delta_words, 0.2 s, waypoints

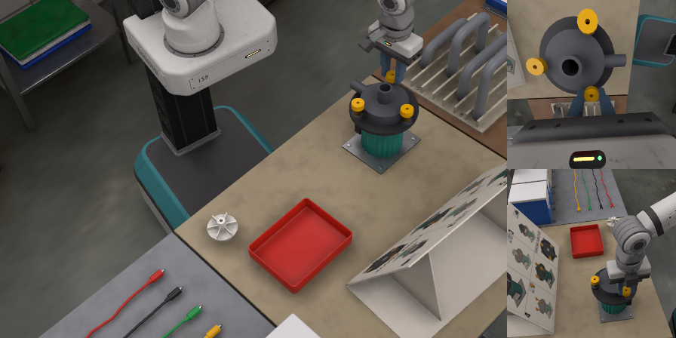R 197 1199 1191, 0 100 0, -71 0 70, 26. Camera 1368, -7 78 62, 100 9 0

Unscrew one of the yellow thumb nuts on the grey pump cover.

R right 0 ccw 57 close 11
